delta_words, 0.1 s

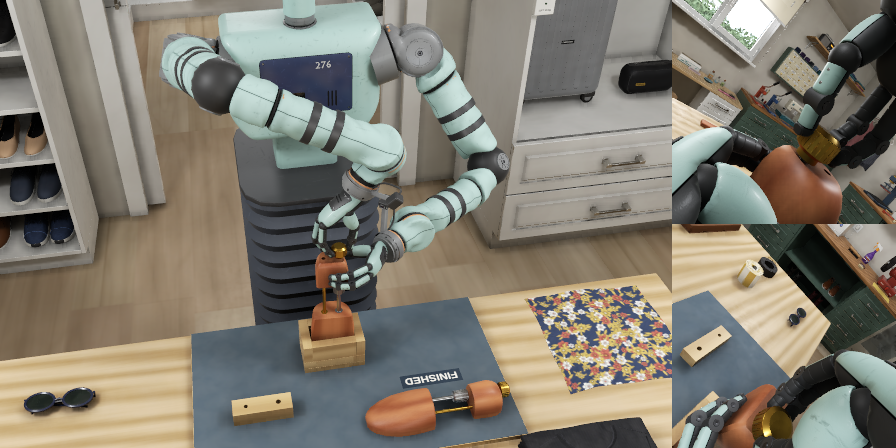R -5 868 1018, 12 99 0, -97 11 -19, 20, tips 13 24 104, 20 57 105, 5 58 105. L -20 921 1022, -99 4 -17, -16 5 99, 50, tips 13 -8 104, 17 -71 106, 3 -71 105. Base. Camera 1153, -1 62 78, 100 1 0

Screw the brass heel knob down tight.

R right 0 cw 27 tipright 1 close 15t502520493i498490497m500490496 L left 1 tipaway 0 close 15t501485498i500509499m500507499 B500500500
